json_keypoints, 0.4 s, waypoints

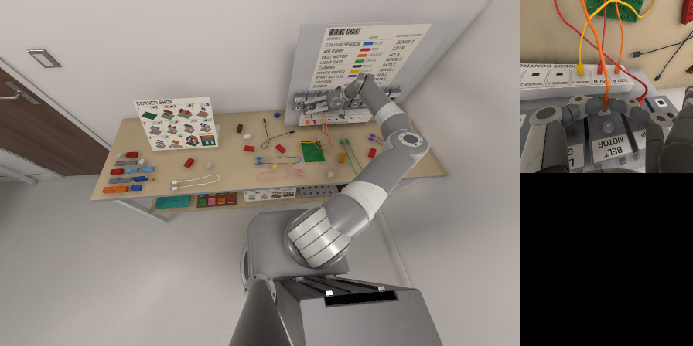R 792 -277 186, 40 27 -87, -12 96 24, 7, tips 0 -17 157, 30 126 155, 0 13 160, -30 127 155. Base. Head -4 62. Camera 5 152 921, 47 -3 -88, -7 -100 0
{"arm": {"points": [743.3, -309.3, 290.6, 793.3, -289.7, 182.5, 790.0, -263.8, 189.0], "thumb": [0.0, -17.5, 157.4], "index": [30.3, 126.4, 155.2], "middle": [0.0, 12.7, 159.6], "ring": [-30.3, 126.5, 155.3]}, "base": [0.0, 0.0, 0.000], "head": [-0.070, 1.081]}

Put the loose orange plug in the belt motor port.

{"arm": {"points": [746.5, -306.7, 290.9, 796.4, -285.5, 183.4, 794.0, -266.2, 187.9], "thumb": [0.0, -10.2, 153.1], "middle": [0.0, 1.4, 153.2], "ring": [-30.3, 126.8, 155.1]}, "base": [-0.2, 0.0, 0.000], "head": [-0.068, 1.081]}
